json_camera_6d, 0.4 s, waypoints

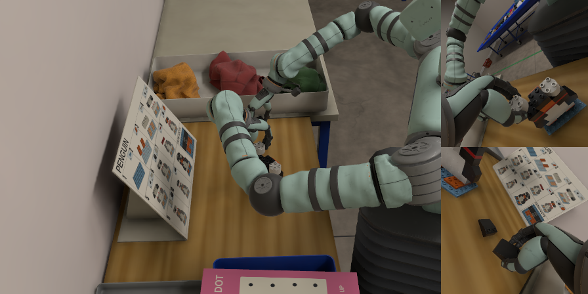R 125 -81 1659, 7 76 65, -92 29 -25, 26, tips 12 19 104, 20 57 106, 5 57 105. L 107 2 1416, 7 76 64, -80 43 -42, 24, tips 13 -20 104, 20 -57 105, 5 -57 105. Base. Camera 1083, -7 -76 -65
{"right": {"position": [0.125, -0.081, 1.659], "rotation": [0.378, 0.580, -0.722, -0.923, 0.293, -0.248], "gripper": 0.026, "thumb": [0.012, 0.019, 0.104], "index": [0.020, 0.057, 0.106], "middle": [0.005, 0.057, 0.105]}, "left": {"position": [0.107, 0.002, 1.416], "rotation": [0.598, 0.484, -0.639, -0.798, 0.430, -0.422], "gripper": 0.024, "thumb": [0.013, -0.020, 0.104], "index": [0.020, -0.057, 0.105], "middle": [0.005, -0.057, 0.105]}, "base": [0.000, 0.000, 0.000]}

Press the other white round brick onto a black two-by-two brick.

{"right": {"position": [0.125, -0.081, 1.659], "rotation": [0.378, 0.580, -0.722, -0.924, 0.292, -0.248], "gripper": 0.011, "thumb": [0.014, 0.044, 0.096], "index": [0.018, 0.044, 0.101], "middle": [0.005, 0.046, 0.101]}, "left": {"position": [0.111, 0.019, 1.431], "rotation": [0.598, 0.484, -0.639, -0.798, 0.430, -0.422], "gripper": 0.009, "thumb": [0.015, -0.044, 0.096], "index": [0.018, -0.044, 0.101], "middle": [0.005, -0.046, 0.101]}, "base": [0.000, 0.000, 0.000]}
